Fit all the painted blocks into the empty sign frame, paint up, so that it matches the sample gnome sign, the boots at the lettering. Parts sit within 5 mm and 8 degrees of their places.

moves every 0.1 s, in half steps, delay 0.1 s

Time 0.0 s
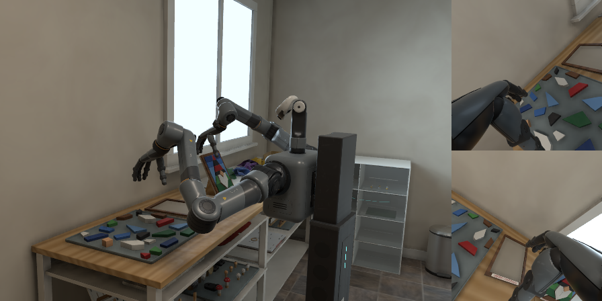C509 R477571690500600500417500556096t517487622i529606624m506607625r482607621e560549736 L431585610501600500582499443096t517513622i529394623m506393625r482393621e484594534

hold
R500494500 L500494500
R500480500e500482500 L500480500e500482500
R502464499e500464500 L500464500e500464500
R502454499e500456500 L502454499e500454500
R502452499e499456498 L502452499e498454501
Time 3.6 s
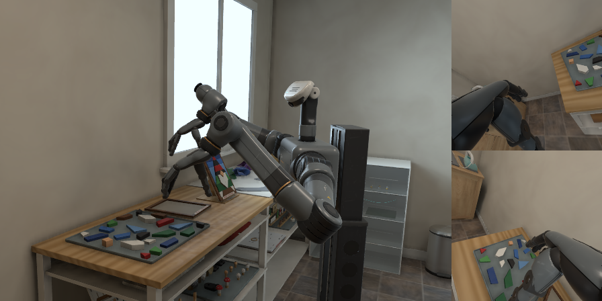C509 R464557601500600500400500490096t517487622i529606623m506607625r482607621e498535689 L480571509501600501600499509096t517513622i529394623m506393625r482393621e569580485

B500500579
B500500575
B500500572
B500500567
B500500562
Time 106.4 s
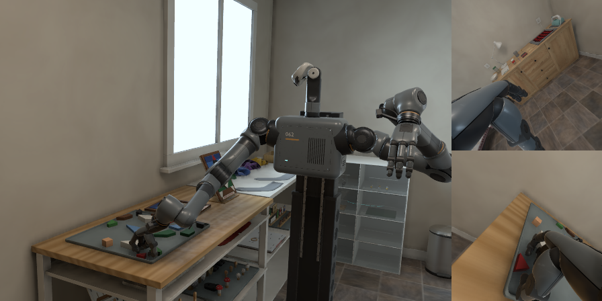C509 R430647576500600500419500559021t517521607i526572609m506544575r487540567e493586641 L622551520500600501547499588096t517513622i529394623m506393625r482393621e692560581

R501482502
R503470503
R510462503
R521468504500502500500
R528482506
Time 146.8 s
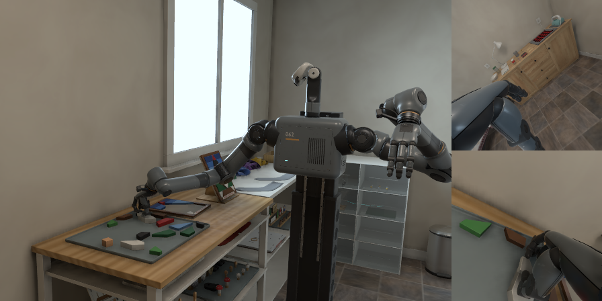C509 R406642676500600499433500575012t517526608i526565609m506544568r487540560e499597706 L622551520500600501547499588096t517513622i529394623m506393625r482393621e692560581

R506476509503492501500
R517474521501478502500
R529478536500460500500m500500499r500501499e542482578
R542484550499446498500
R548486556499436498500
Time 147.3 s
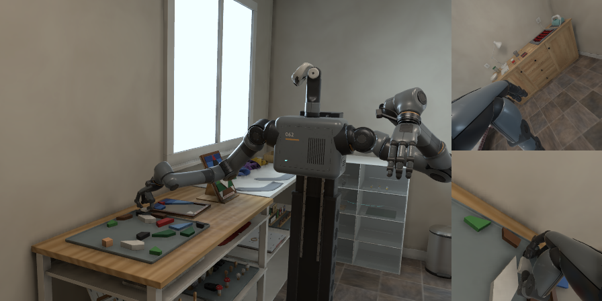C509 R411636683500600500415500553012t517526608i526565609m506544566r487542558e507593721 L622551520500600501547499588096t517513622i529394623m506393625r482393621e692559581

R551488557500432500500
R552488555498430501500
R553488552497430499500e574426582
R553490552499428498500e568428568
R552494550499428498500e567450544
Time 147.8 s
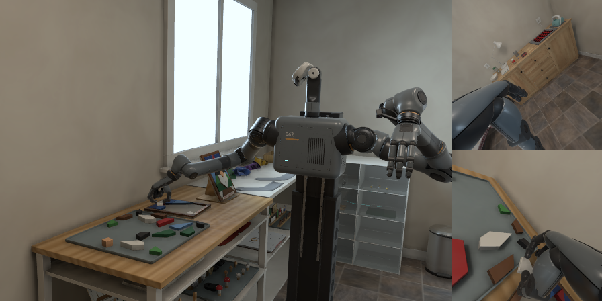C509 R426632698500600501401500489012t517526608i526565609m506544566r487542558e528578744 L622551520500600501547499588096t517513622i529394623m506393625r482393621e692559581

R552498550497428499500e561466527
R551500546497428499500e549474519
R550502545498430501500e535488507
R549502541500430500500e526510496
R549500541499426498500e514530486
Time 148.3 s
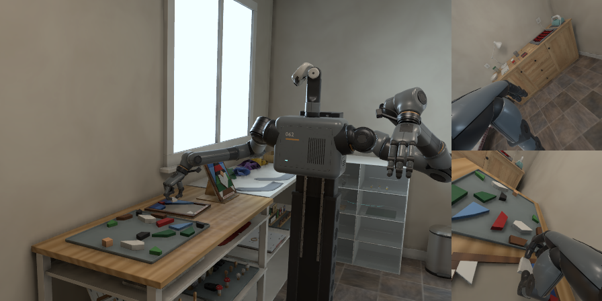C509 R440632711499600501429500430012t517526608i526565609m506544566r487542558e541573748 L622551520500600501547499588096t517513622i529394623m506393625r482393621e692559581

R549500536497426499500e502544478
R548500535497426499500e491546473
R548502533499426496500e482528481
R549502530500426496500e476500499
R549504530501426497500
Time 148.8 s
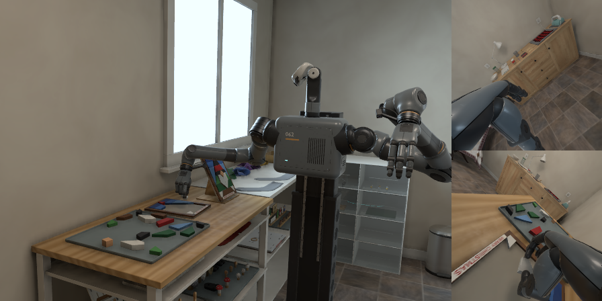C509 R453632720498600500491500400012t517526608i526565609m506544565r487542558e540580744 L622551520500600501547499588096t517513622i529394623m506393625r482393621e692560581

R547508531501426497500
R546512529500426496500
R545514527500426496500
R545516527501426497500
R543516526499430498500e486466514
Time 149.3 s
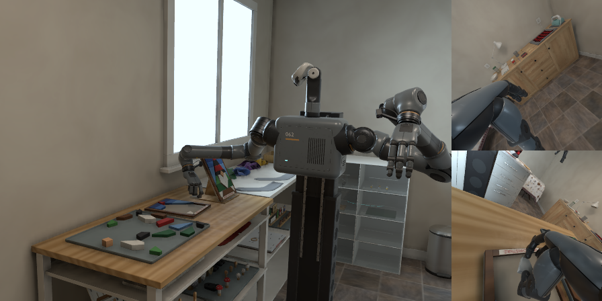C509 R466635728499600500557501418012t517526608i526565609m506544565r487542558e535574747 L622551520500600501547499588096t517513622i529394623m506393625r482393621e692560581

R539516523499436498500e491466514
R533518517501446497500
R522522511501462497500
R514524507502476499500
R506522504
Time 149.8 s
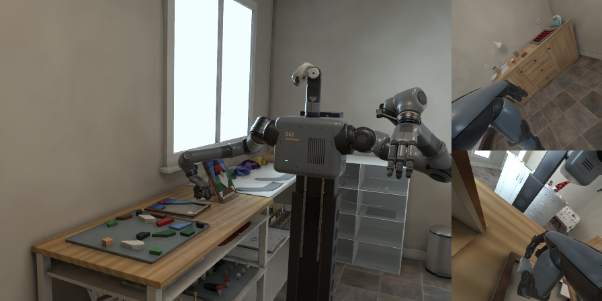C509 R473639732500600500586500449012t517526608i526565609m506544565r487542558e533569749 L622551520500600501547499588096t517513622i529394623m506393625r482393621e692560581

R501514502500498500500
hold
R499500498
hold
hold
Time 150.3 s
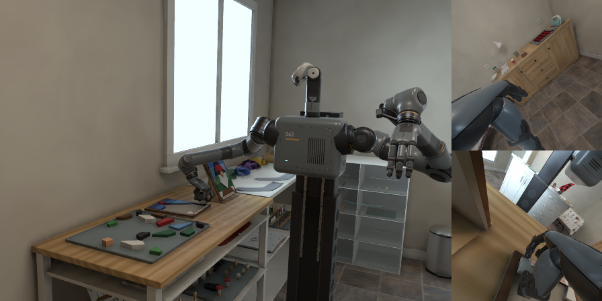C509 R473642732500600500587500451012t517526608i526565609m506544565r487542558e533570749 L622551520500600501547499588096t517513622i529394623m506393625r482393621e692560581

hold
hold
R497504497500504500500
R496506495
R499506498
R500506500
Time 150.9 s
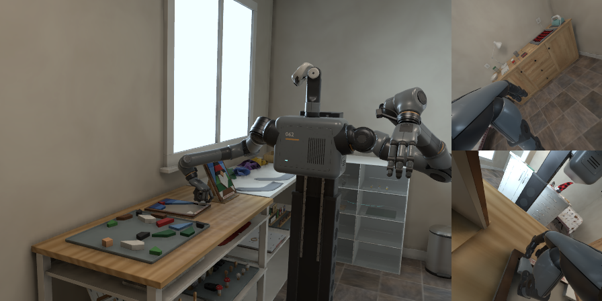C509 R473643731500600500586500450012t517526608i526565609m506544565r487542558e532571748 L622551520500600501547499588096t517513622i529394623m506393625r482393621e692560581

R500508500
R500508500
R500506500
R500506500
R500506500
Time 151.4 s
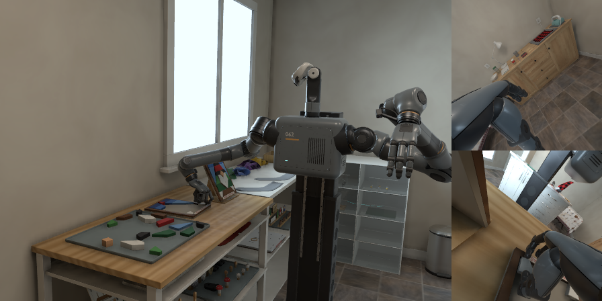C509 R473645731500600500586500450012t517526608i526565609m506544565r487542558e532572748 L622551520500600501547499588096t517513622i529394623m506393625r482393621e692560581

R503504501
R507502501
R508500503
hold
hold
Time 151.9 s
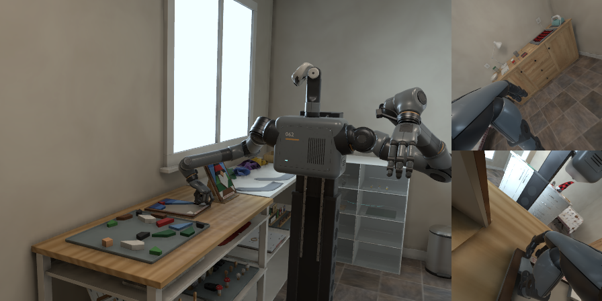C509 R474645732499600500586501450012t517526608i526565609m506544565r487542558e533572748 L622551520500600501547499588096t517513622i529394623m506393625r482393621e692560581

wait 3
Rt501502499i500498499
Rt500501500i500500501
Rt500499500i500501500
Rt500498500i500502500
Rt500497500i500503500
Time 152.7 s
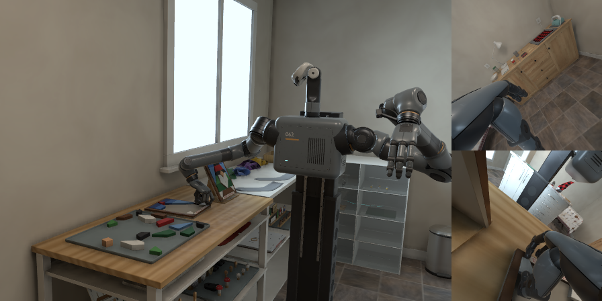C509 R474645732500600500586500450013t517525608i526566609m506544565r487542558e533572748 L622551520500600501547499588096t517513622i529394623m506393625r482393621e692560581

Rt500498500m500500501r500500501
R500500500t500500499m500500505r500499504
Rt500501500m500500506r500499505
Rm500500506r500499505
Rm500500505r500499505
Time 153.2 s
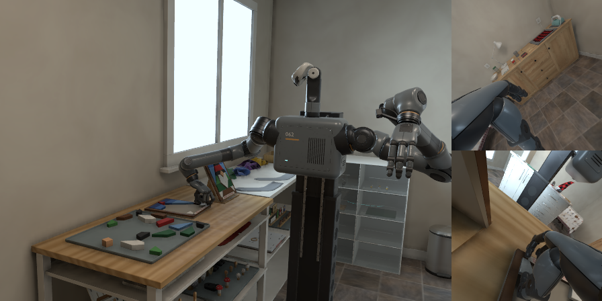C509 R474646732500600500586500450016t517524608i526568609m506544571r487541563e533572748 L622551520500600501547499588096t517513622i529394623m506393625r482393621e692560581

hold
R500494500499500498500t500499500i500502500
R500484500
R490474502500508500500
R474470506500520500500
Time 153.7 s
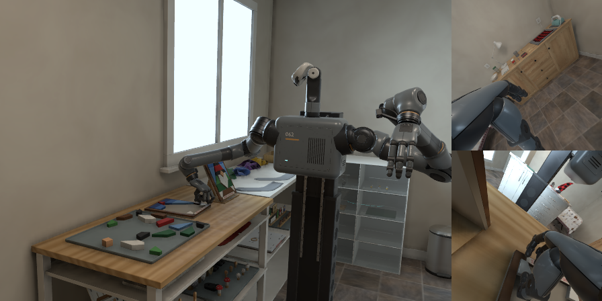C509 R473642732500600500585500448017t517523608i526570609m506544574r487540566e533571748 L622551520500600501547499588096t517513622i529394623m506393625r482393621e692560581

R454472510500534500500
R433478510500550500500
R419484509500560500500
R414486506502564499500
R414484500502568499500
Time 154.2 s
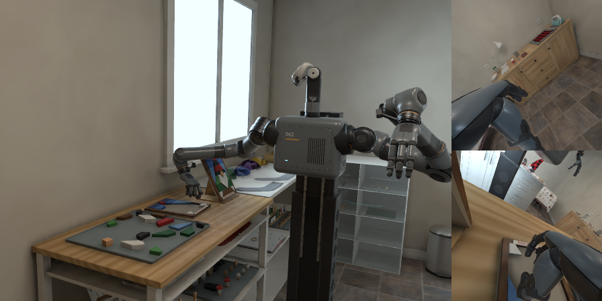C509 R455636734501600500551500414017t517523608i526570609m506544574r487540566e523573745 L622551520500600501547499588096t517513622i529394623m506393625r482393621e692560581

R418484494501568502500
R420486489501568502500
R421490484501568502500
R420494478501568502500e490508491
R422498473501570502500
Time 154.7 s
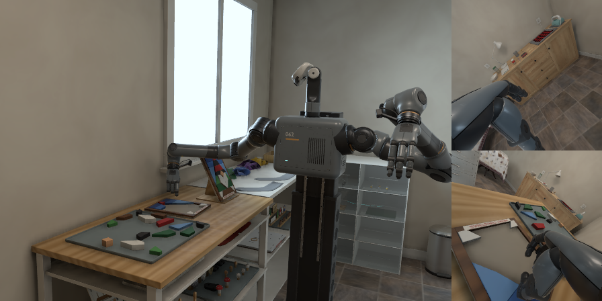C509 R433633731501600499489500401017t517523608i526570609m506544574r487540566e517576741 L622551520500600501547499588096t517513622i529394623m506393625r482393621e692560581

R427500469503570501500
R431498463503570501500
R436498459501570504500
R441500455501570504500
R444498451503570501500
